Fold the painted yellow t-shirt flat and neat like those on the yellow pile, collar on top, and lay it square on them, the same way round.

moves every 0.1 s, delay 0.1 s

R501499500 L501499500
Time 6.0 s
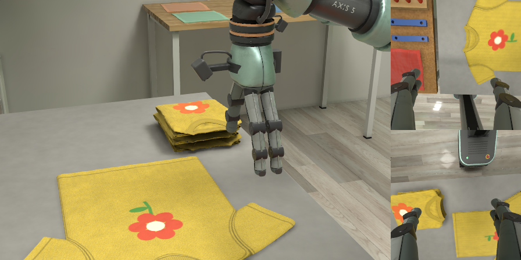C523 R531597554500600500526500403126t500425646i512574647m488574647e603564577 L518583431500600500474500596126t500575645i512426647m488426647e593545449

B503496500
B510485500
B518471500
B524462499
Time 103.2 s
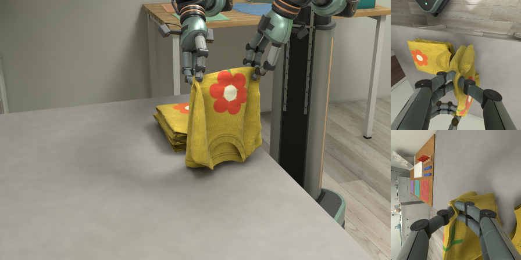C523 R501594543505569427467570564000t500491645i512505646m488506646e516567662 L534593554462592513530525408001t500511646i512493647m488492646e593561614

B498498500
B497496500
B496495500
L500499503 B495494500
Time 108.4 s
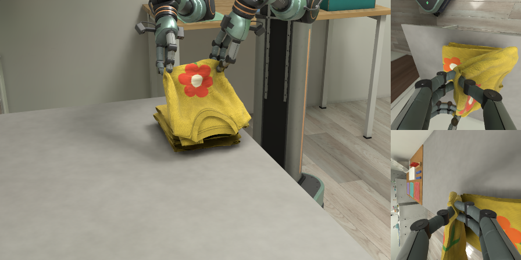C523 R482603589504569427468570564000t500491645i512505646m488506646e504583705 L515602600462591514528526408001t500511646i512493647m488492646e577574656

R497506509 L497506509
R498507509 L498507509
R498507508 L498507508
R499508508 L498508508
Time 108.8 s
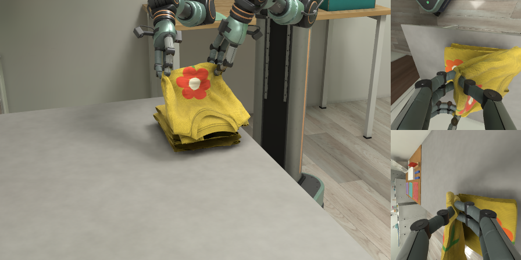C523 R481606593504569427468570564000t500491645i512505646m488506646e504587708 L514606603462591514528526407001t500511646i512493647m488492646e577578659

R499507509 L498508509
R498507509 L498507509
R498508508 L499507509
R498508508 L499508508
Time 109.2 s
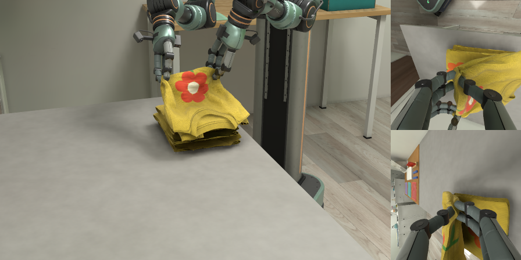C523 R480610596504569427468570564000t500491645i512505646m488506646e505590710 L513610607462591514528526407001t500511646i512493647m488492646e576581662

R498508509 L498508508
R498507509 L498507509
R498507508 L498508509
R498507507 L498507508
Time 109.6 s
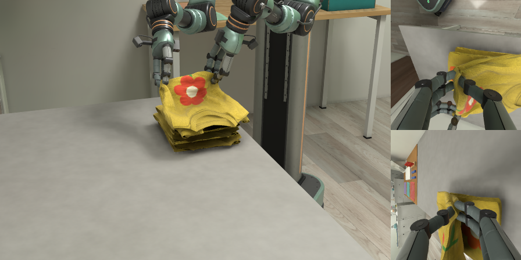C523 R479614599504569427468570564000t500491645i512505646m488506646e505594713 L512614610462591514528526407001t500511646i512493647m488492646e576585665

R499504505 L500504505
hold
hold
hold
hold
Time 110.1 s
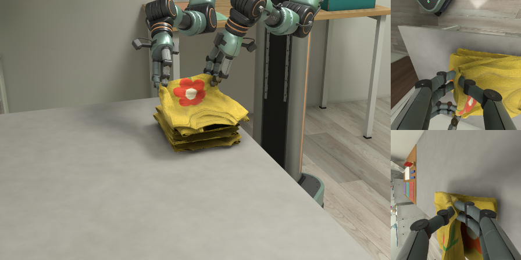C523 R479616601504569427468570564000t500491645i512505646m488506646e505595715 L512616611462591514528526407001t500511646i512493647m488492646e576586667

hold
hold
L500498500
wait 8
R500499501
hold
R500499501 L501500502
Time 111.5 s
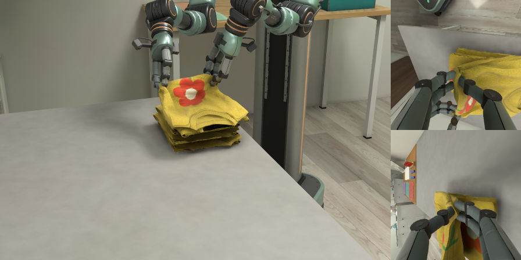C523 R479616600504569427468570564000t500491645i512505646m488506646e505595715 L512615611462591514528526407001t500511646i512493647m488492646e576586667

R500501503 L500502504
R499503505 L499503505
R499504506500501499500 L499503506
R499504506 L499503506
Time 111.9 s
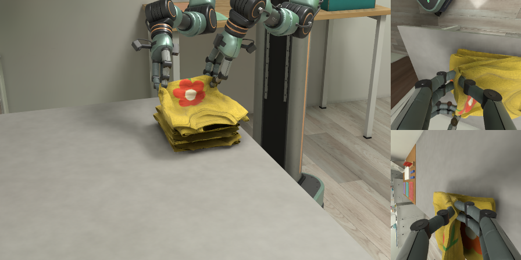C523 R478617601504569427468570564000t500491645i512505646m488506646e505596716 L511617612462591514528526407001t500511646i512493647m488492646e576587667

R499503505 L499504506
R499503505 L499504506
R499504505 L499504506
R499504505 L499504505
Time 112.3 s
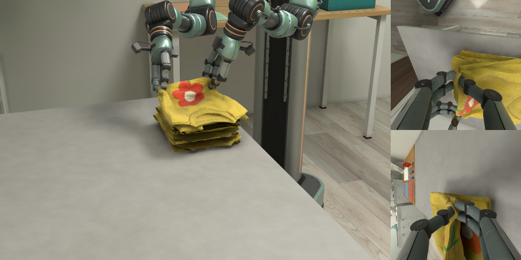C523 R478619603504569427469570564000t500491645i512505646m488506646e505598717 L511619614462591514528526407002t500511646i512493647m488492646e575589670

R499504506 L500504505
R499503506 L500503506
R499503505499500500500 L499503506
R499504505 L499504506
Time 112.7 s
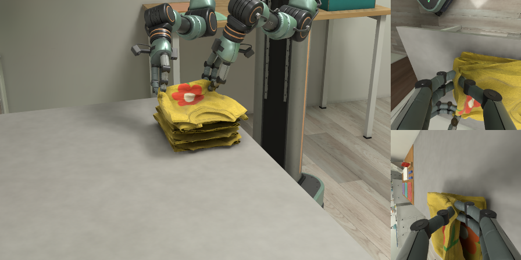C523 R477621605504569427469570564000t500491645i512505646m488506646e506599719 L510621616462591514528526407002t500511646i512493647m488492646e575590671

R499505505 L499504506
R499504505 L499504505
R500503505 L500504505
R500504506 L500504505
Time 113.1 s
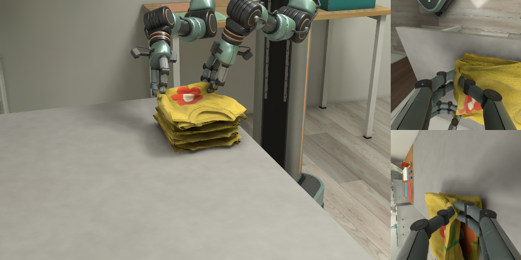C523 R477623607504568427469570564000t500491645i512505646m488506646e506601721 L510623618462591514528526407002t500511646i512493647m488492646e575592673

R499504506 L500505505
R499504505 L500505505
R499504504 L499504504
R500504503 L500504502
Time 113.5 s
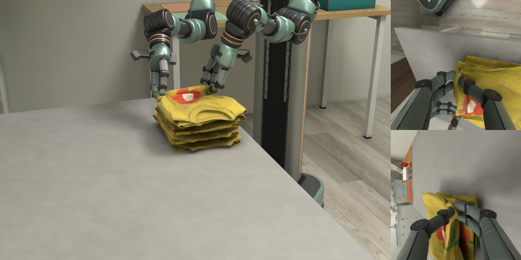C523 R476625609504568427469571564000t500491645i512505646m488506646e506602723 L510626620462591514528526407002t500511646i512493647m488492646e575593675

R500502502
hold
hold
L500499502
hold
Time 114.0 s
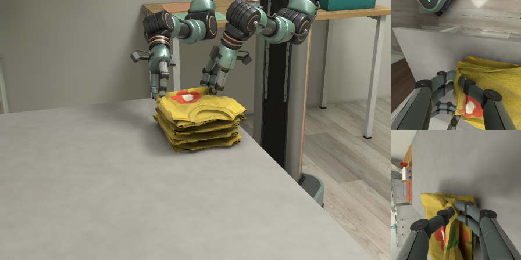C523 R476626609504568427469571564000t500491645i512505646m488506646e506603724 L509627620462591514528526407002t500511646i512493647m488492646e575594676

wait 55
Rt500525485i500481490m500481490 Lt500472484i500523488m500521489
Rt500516491i500490494m500490494 Lt500481489i500513492m500512493
Rt500499498i500505499m500504499 Lt500499497i500497497m500497498
Rt500488501i500515501m500514501 Lt500510500i500488499m500488500
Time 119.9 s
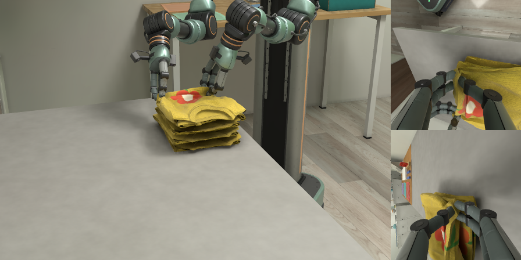C523 R476626609504568427469571564000t500491645i512506646m488507645e506603724 L509627620462591514528526407002t500511645i512492647m488491646e575594676

Rt500486501i500516501m500514501 Lt500512501i500487500m500487501
Rt500488501m500512501 Lt500512501i500488501m500489501
Rt500496500i500505500m500505500 Lt500505500i500495500m500496500
Ri500501500m500501500 Lt500501500i500499500
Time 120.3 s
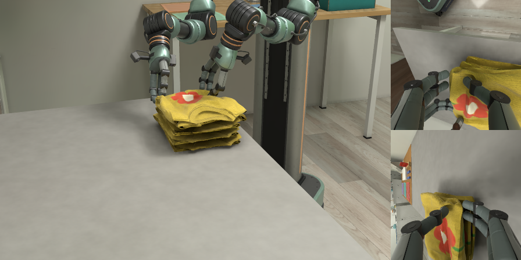C523 R476626609504568427469571564027t500477645i512521646m488521646e506603724 L509627620462591514528526407027t500523645i512479646m488478647e575594676

Ri500499500m500499500 L501499500499500499500t500499500m500501500
Rt500506499i500495499m500495499
Rt500500501i500499500m500500501 L500499501500500500500
R500499502t500505499i500496499m500496499 L500499502
